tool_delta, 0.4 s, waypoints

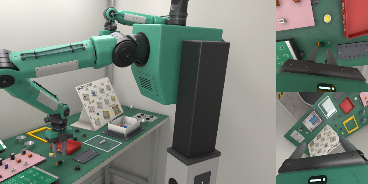R -156 137 1444, 0 100 0, -86 0 -52, 110. L -329 578 1045, 0 100 0, 74 0 67, 30. Base. Camera 635, 1 24 97, 100 -6 0

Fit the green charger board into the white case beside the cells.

R500500500500500500500 L502502536499499499500 B500500500
